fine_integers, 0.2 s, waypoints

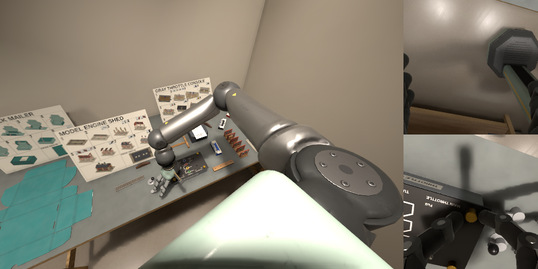R 440 -89 58, 1 -1 -100, -21 98 -1, 16, tips 0 -18 145, 23 95 135, 0 16 147, -23 98 133. L 317 484 384, 0 0 -100, 0 -100 0, 126, tips 0 76 145, 23 -74 147, 0 -74 147, -23 -74 147. Base. Head -34 49. Camera 119 -42 740, 54 -37 -75, -57 -82 0
43983,-8891,5786,-3385,31167,-173,1619,0,-1756,14456,2303,9549,13523,0,1634,14668,-2303,9834,13263,31723,48417,38351,31389,-9,-33,12610,0,7573,14486,2303,-7409,14653,0,-7409,14653,-2303,-7409,14653,0,0,0,-6018,8507

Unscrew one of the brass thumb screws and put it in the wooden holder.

43899,-8917,5736,4564,31043,-152,1269,0,-1506,14456,2303,10273,12906,0,1283,14668,-2303,10183,12974,31734,48419,38360,31402,-7,-17,12610,0,7573,14487,2303,-7409,14653,0,-7409,14653,-2303,-7410,14653,-8,-17,0,-6016,8507
